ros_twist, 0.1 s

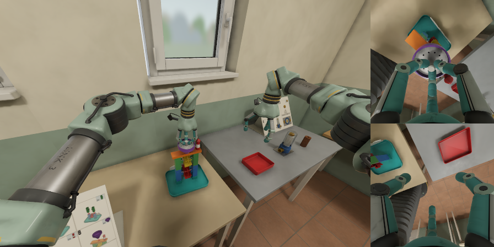R 646 -275 359, 0 1 -100, -36 -93 -1, 102, tips 0 -56 147, 52 30 147, -52 30 147. L 605 66 300, 5 3 -100, 98 21 6, 11, tips 0 12 146, 13 -7 146, -12 -7 146. Base. Head 7 30. Camera 118 10 686, 86 11 -50, 13 -99 0

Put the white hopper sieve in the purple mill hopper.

right_twist: {linear: {x: 0.000, y: 0.000, z: 0.000}, angular: {x: 0.00, y: 0.00, z: 0.00}}
right_gripper: {position: 0.102}
right_thumb: {thumb_x: 0.000, thumb_y: 0.000, thumb_z: 0.000}
right_index: {index_x: 0.000, index_y: 0.000, index_z: 0.000}
right_middle: {middle_x: 0.000, middle_y: 0.000, middle_z: 0.000}
left_twist: {linear: {x: 0.000, y: 0.000, z: 0.000}, angular: {x: 0.00, y: 0.00, z: 0.00}}
left_gripper: {position: 0.000}
left_thumb: {thumb_x: 0.000, thumb_y: 0.000, thumb_z: 0.000}
left_index: {index_x: -0.022, index_y: 0.020, index_z: -0.004}
left_middle: {middle_x: 0.015, middle_y: 0.010, middle_z: -0.005}
cmd_vel: {linear: {x: 0.000, y: 0.000}, angular: {z: 0.00}}
head: {pan: 0.00, tilt: 0.00}
